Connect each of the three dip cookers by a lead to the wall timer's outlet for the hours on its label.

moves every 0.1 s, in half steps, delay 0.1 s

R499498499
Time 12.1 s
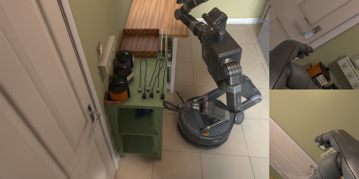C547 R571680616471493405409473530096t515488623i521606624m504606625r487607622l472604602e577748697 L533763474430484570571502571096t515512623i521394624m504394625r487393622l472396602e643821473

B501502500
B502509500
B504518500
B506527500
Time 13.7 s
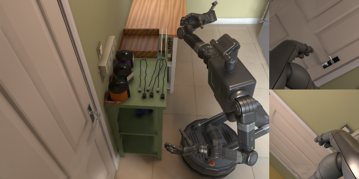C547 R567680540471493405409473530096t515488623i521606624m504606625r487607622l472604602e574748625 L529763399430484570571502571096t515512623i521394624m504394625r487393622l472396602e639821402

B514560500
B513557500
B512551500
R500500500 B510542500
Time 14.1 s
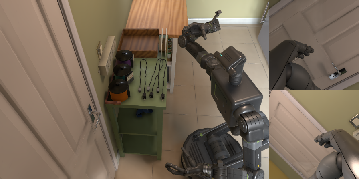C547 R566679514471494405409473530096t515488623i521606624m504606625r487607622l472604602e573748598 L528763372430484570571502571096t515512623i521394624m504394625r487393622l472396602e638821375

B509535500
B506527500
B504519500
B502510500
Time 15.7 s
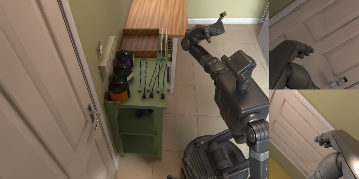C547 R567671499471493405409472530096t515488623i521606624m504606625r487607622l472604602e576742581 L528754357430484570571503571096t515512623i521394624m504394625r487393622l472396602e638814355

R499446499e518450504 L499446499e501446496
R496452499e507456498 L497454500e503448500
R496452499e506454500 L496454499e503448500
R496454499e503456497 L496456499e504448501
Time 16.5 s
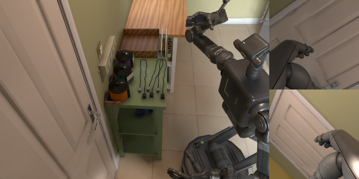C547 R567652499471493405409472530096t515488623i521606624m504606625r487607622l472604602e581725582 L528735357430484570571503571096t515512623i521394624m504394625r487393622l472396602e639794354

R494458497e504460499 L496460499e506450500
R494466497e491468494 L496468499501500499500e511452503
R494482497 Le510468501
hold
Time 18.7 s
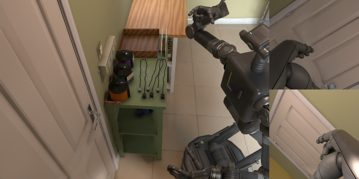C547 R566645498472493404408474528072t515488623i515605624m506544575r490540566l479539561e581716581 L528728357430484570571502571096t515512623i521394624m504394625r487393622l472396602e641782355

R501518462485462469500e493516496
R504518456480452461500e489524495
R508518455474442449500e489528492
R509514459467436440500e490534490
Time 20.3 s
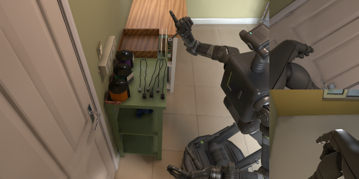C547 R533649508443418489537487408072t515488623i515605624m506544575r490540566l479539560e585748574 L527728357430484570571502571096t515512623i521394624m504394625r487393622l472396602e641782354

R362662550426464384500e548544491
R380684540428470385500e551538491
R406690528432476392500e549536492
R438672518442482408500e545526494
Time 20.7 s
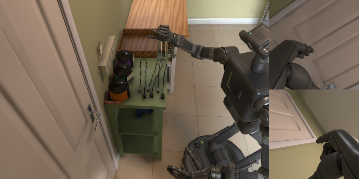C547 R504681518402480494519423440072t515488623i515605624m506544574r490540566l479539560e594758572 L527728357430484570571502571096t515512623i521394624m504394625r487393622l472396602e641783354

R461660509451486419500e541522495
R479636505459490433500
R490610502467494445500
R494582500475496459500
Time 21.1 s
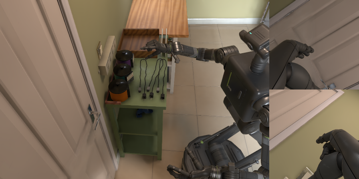C547 R495714520407531482475408470072t515488623i515605624m506544575r490540566l479539560e602762571 L527728357430484570571502571096t515512623i521394624m504394625r487393622l472396602e641782354

R499550499485498475500
R499524499493498487500
hold
hold
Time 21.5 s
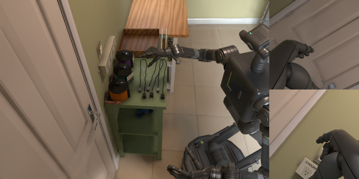C547 R495727520415547475457412480072t515488623i515605624m506544574r490540566l479539560e605763570 L528728357430484570571502571096t515512623i521394624m504394625r487393622l472396602e641782354

hold
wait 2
R499496499
hold
hold
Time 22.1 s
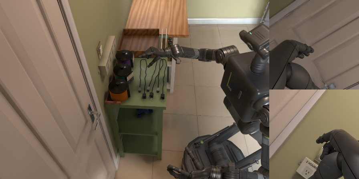C547 R495727520416547475457412480072t515488623i515605624m506544574r490540566l479539560e605763571 L528728357430484570571502571096t515512623i521394624m504394625r487393622l472396602e641782354

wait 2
R506510497497500492500t500504501i500491502
R514526494493500485500t500509502i500485502
R525544491485500475500t500511501i500484501
R532554490481500468500t500513500i500489500
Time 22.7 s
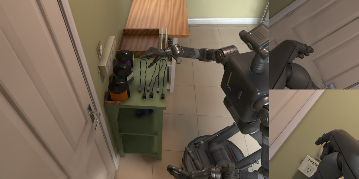C547 R496729520418550474453414482063t515492624i515597626m506544574r490540566l479539560e606763571 L527728357430484570571502571096t515512623i521394624m504394625r487393622l472396602e641782354

R535560490478500462500t500510500i500489500
R534562488478500462500t500511500i500488500
R534564488478500462500t500512500i500489500
R534564488478500462500t500510500i500495500
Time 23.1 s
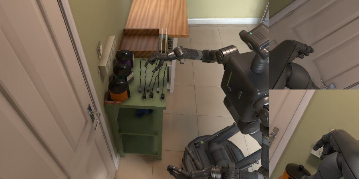C547 R503741518431564466434425493041t515506625i515580626m506544574r490540566l479539560e612766569 L528728357430484570571502571096t515512623i521394624m504394625r487393622l472396602e641782354

R535564490478500462500t500509500i500497500
R537566488477500461500t500506499i501489498m500500499r500500499l500501498
R534564488478500462500t500499500i500499500m500500499r500500499l500500499
R532564490478498462500t500500499i500501500m500500501r500501500
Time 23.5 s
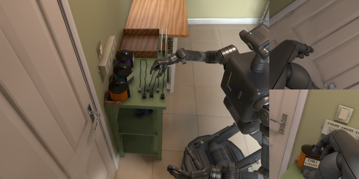C547 R511754515448573456418443503024t515518624i515572625m506543574r490540566l479539560e618767568 L528728357430484570571502571096t515512623i521394624m504394625r487393622l472396602e641782354

R532566490478498462500t500501500i499505501m500500501r500500501
R532566490478500462500
R528568491478500462500
R525572491480500461500
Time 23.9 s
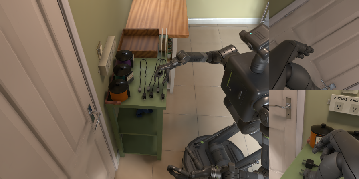C547 R518766513467576444406466509025t515519624i515574626m506543575r490540566l479539559e623767568 L528728357430484570571502571096t515512623i521394624m504394625r487393622l472396602e641782354

R520574494480500464500
R513574496481500465500
R504558499485500475500
R500538500491498483500
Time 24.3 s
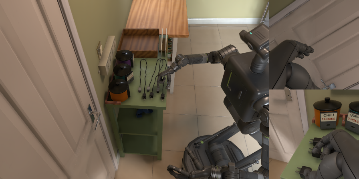C547 R523781511485574434401492512024t515520624i515574626m506543575r490540566l479539559e625767568 L528728357430484570571502571096t515512623i521394624m504394625r487393622l472396602e641782354

R497518500
R497506500499500496500
hold
R500500500
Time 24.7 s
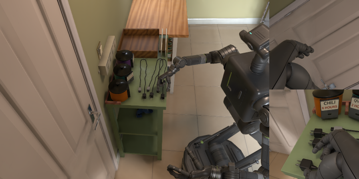C547 R524786511492572431401500512024t515520624i515574626m506543575r490540566l479539559e624767568 L528728357430484570571502571096t515512623i521394624m504394625r487393622l472396602e641782354

hold
R499506496
R498514487
R498526482500498500500
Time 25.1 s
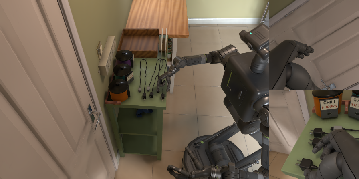C547 R524786511492572431401500512024t515520624i515574626m506543575r490540566l479539559e625767568 L528728357430484570571502571096t515512623i521394624m504394625r487393622l472396602e641782354

R498536479
R497536480
R498530484
R497520492
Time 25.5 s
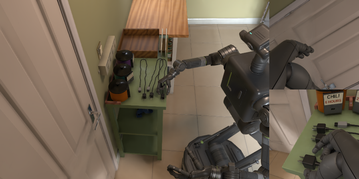C547 R524792507492572431401500511024t515520624i515574626m506543575r490540566l479539559e625769565 L528728357430484570571502571096t515512623i521394624m504394625r487393622l472396602e641782354

hold
hold
hold
Rt500505500i500494499
hold
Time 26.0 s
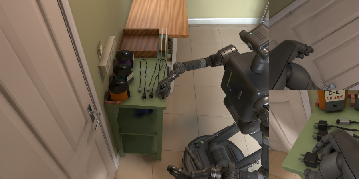C547 R524795506492572431401500511024t515520624i515574626m506543575r490540566l479539559e625771564 L528728357430484570571502571096t515512623i521394624m504394625r487393622l472396602e641782354

Ri500494500
Rt500504500i500496500
Ri500496500
Rt499503500i500495500
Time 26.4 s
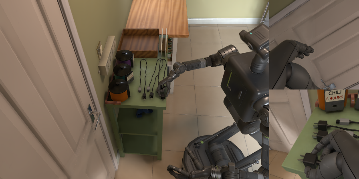C547 R524795506492572431401500511016t515525624i515568625m506543575r490540566l479539559e625771564 L528728357430484570571502571096t515512623i521394624m504394625r487393622l472396602e641782354

Rt499504500
Rt499500500i500499500
Rt501505499i501495499m500500499r500500499
Rt501510497i501490497m500500497r500500497l500500498
Rt502513497i502488496l501500497
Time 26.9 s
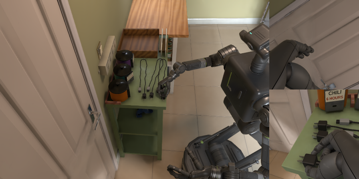C547 R524795506492572431401500511012t515527624i515565626m506543574r490540566l479539559e625770564 L528728357430484570571502571096t515512623i521394624m504394625r487393622l472396602e641782354

Rt501512497m500500497r500500497
Rt501513497i502488497m500500497r500500497l501501497
Rm500500497r500500497
Rm500500497r500500497l500500498
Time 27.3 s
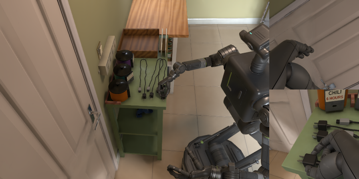C547 R524795506492572431401500511011t515528624i516564625m506544570r490540562l479539556e625771564 L528728357430484570571502571096t515512623i521394624m504394625r487393622l472396602e641782354

Rm500500497r500500497l500500498
hold
Rm500500497r500501497l500501498
hold
Rm500500497
Rm500501498r499501499l500501499
R499500501
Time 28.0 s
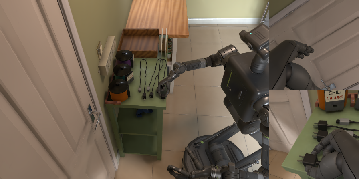C547 R524795506492572431401500511011t515528624i515564626m507544564r490541557l479540552e625771564 L528728357430484570571502571096t515512623i521394624m504394625r487393622l472396602e641782354

hold
Ri502487496r500502499l500501499
R499500499
R499498499t502516495i502483494r500501500
R499486499500506500500t503528489i504473488m500500501r500500501l501500501
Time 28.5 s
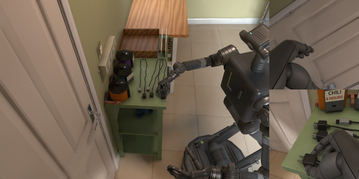C547 R524795507492572431401500511011t515528624i516564625m507545563r490543556l478542551e625770564 L528728357430484570571502571096t515512623i521394624m504394625r487393622l472396602e641782354

R499468499500512500500t505537483i507465482
R499440501501522499500i505464481
R494418506501532499500m500500499r500500499
R483410517501540499500l500500499
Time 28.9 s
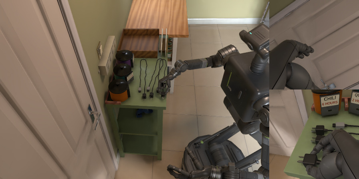C547 R523787507486572432402500521010t514529624i516563625m507545564r490543557l479542552e626772563 L528728357430484570571502571096t515512623i521394624m504394625r487393622l472396602e641782354

R474416530500542500500t507536483
R460426544501542499500
R447438555501542499500
R435446567501542499500
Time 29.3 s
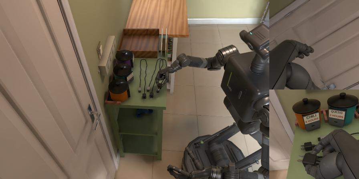C547 R517772513468573439412501547010t516529624i516563625m507545563r490543556l478542551e620775559 L528728357430484570571502571096t515512623i521394624m504394625r487393622l472396602e641782354

R429452576500542500500
R428454577501542499500
R428454577501542499500
R428454575503542500500
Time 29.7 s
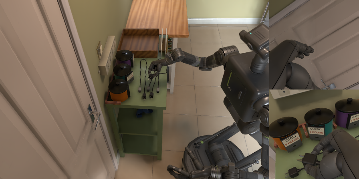C547 R504763528453573450428501570010t517529624i516563625m507545563r490543556l478542551e605775559 L528728357430484570571502571096t515512623i521394624m504394625r487393622l472396602e641782354

R426454576503542500500
R426454576501542499500
R426454576501540499500
R426452576501542499500
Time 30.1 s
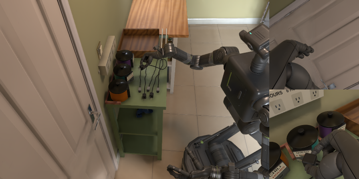C547 R489754543442574465450501586010t517529624i516563625m507545563r490543556l478542551e589770559 L527728357430484570571502571096t515512623i521394624m504394625r487393622l472396602e641782354

R428452575503542500500
R426456570501542501500
R423462562501542501500
R415468551501542499500
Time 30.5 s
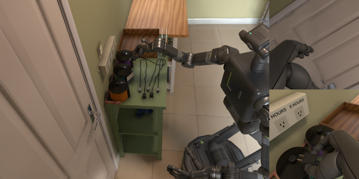C547 R474746558435574483475500597010t517529624i516563625m507545563r490543556l478542551e573762557 L527728357430484570571502571096t515512623i521394624m504394625r487393622l472396602e641782354

R412474540501542499500
R414484525503538500500e419442449
R422492514501532501500
R441496507501524501500
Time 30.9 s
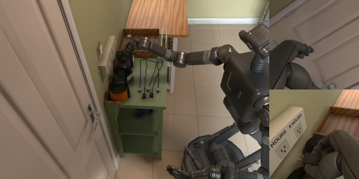C547 R458742566434575501501500600010t517529624i516563625m507545563r490543556l478542551e557751548 L527728357430484570571502571096t515512623i521394624m504394625r487393622l472396602e641782355

R460498501501516501500
hold
R494498497t503536483
hold
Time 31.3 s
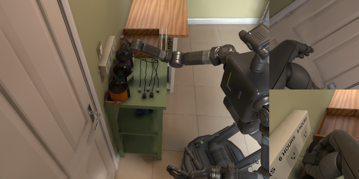C547 R451741567434575508511499599010t517529624i516563625m507545563r490543556l478542551e549745541 L527728357430484570571502571096t515512623i521394624m504394625r487393622l472396602e641782355

hold
hold
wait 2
R504496499
hold
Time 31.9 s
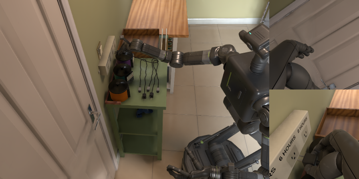C547 R450741567434574508511499599010t517529624i516563625m507545563r490543556l478542551e549745541 L527728357430484570571502571096t515512623i521394624m504394625r487393622l472396602e641782354

R506496500
hold
R503498500
hold
R499498499
R496498499503502503500
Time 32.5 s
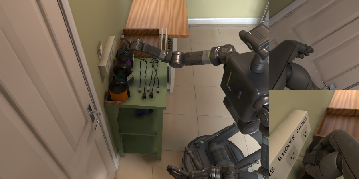C547 R451741567434574508511499599010t516529624i516563625m507545563r490543556l478542551e549745541 L527728357430484570571502571096t515512623i521394624m504394625r487393622l472396602e641782354

R493496499503502506500
R492496500503502506500
R493496502501502504500
R492496500
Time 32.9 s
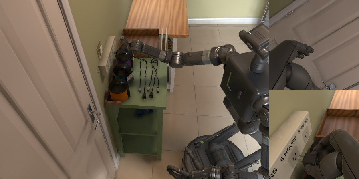C547 R450741567432573510512498599010t516529624i516563625m507545563r490543556l478542551e549745540 L527728357430484570571502571096t515512623i521394624m504394625r487393622l472396602e641782354

R492498500501500501500
R489498500
R490498502
hold
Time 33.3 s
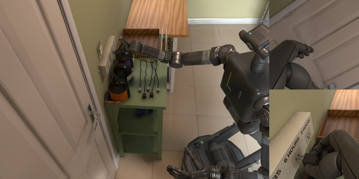C547 R447741567431572511512497599010t516529624i516563625m507545563r490543556l478542551e548744539 L527728357430484570571502571096t515512623i521394624m504394625r487393622l472396602e641782354

hold
hold
hold
R497496497497502500500
R493496499494504500500
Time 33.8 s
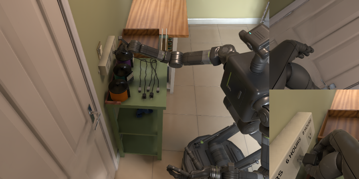C547 R447741568431572511512497599010t516529624i516563625m507545563r490543556l478542551e547743539 L527728357430484570571502571096t515512623i521394624m504394625r487393622l472396602e641782354

R487498499493506499500
R484498499493508499500
R482498499494506500500
R479500499
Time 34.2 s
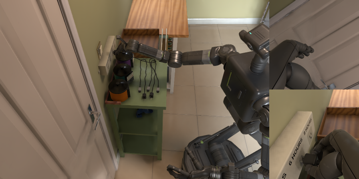C547 R445741568432573510516501599009t515530624i516564625m507545563r490543556l478542551e545740537 L527728357430484570571502571096t515512623i521394624m504394625r487393622l472396602e641782354

R479502499
R477502498500500500500
R479502499
hold
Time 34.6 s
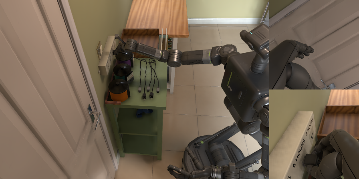C547 R443741568433573511518502598009t513530624i515564625m507545563r490543556l478542551e543737534 L528728357430484570571502571096t515512623i521394624m504394625r487393622l472396602e641782354

hold
Rt509535484
hold
hold
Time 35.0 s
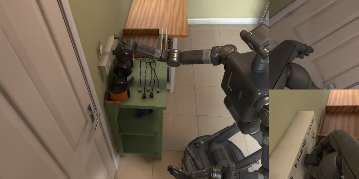C547 R442741568433573511519503598009t513530623i515564625m507545563r490543556l478542551e542736534 L528728357430484570571502571096t515512623i521394624m504394625r487393622l472396602e641782354

R486502497500500503500
R483502497
R483502497500500503500
Rt507535484
R483502497500498503500
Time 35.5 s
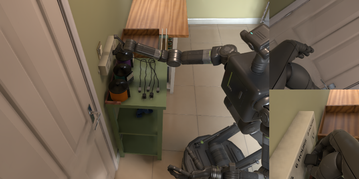C547 R442741568432573511520503598009t512530623i515564625m507545563r490543556l478542551e542735533 L528728357430484570571502571096t515512623i521394624m504394625r487393622l472396602e641782354

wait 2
R496502499
R503500500
R506500500
R504498499
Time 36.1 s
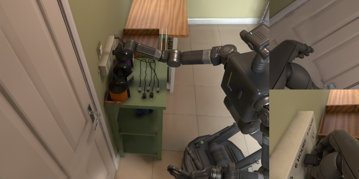C547 R442741568432572511519503598009t513530624i515564625m507545563r490543556l478542551e543737534 L528728357430484570571502571096t515512623i521394624m504394625r487393622l472396602e641782354

hold
hold
R500498497t503528489i504471488
R499498499t501510497i501490497
Rt500499500i499500500
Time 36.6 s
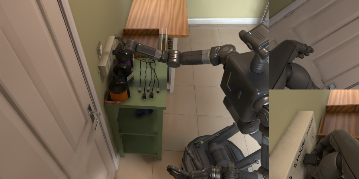C547 R443741568432572511519503598009t514530624i517564625m507545563r490543556l478542551e543738535 L527728357430484570571502571096t515512623i521394624m504394625r487393622l472396602e641782354

Ri499501500
Rt500499500i500501500
Rt500498500i500502500
Rt501493500i500505500m500500502r500499501l500499501
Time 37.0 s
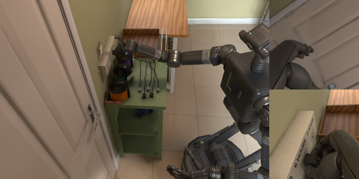C547 R442741568432572511519503598013t513528624i516567626m507545563r490543556l478542551e543738535 L527728357430484570571502571096t515512623i521394624m504394625r487393622l472396602e641782354

Rt501491500i499509499m500499506r500497503
Rt501494500i499506499r500498506l500499504
Ri500502500m500500506l501499503
Ri500499500m500500506r500500503l501499506
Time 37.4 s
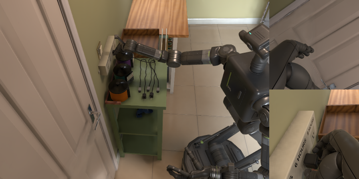C547 R442741568432572511519503598024t514520624i515575625m507544568r490540560l478540553e543738535 L527728357430484570571502571096t515512623i521394624m504394625r487393622l472396602e641782354

Rr500500502
Rr500500502l500499504
Rr500500502l500500502
R501496501r500500502
Rr500500502
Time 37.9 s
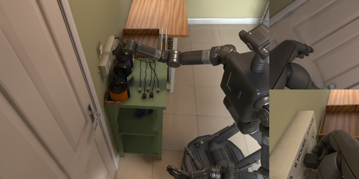C547 R442741568432572511519503598024t515519624i515574625m507544574r490540564l478539559e543738535 L527728357430484570571502571096t515512623i521394624m504394625r487393622l472396602e641782354

hold
R503498500
hold
R510494498500498500500
R521486498500494500500
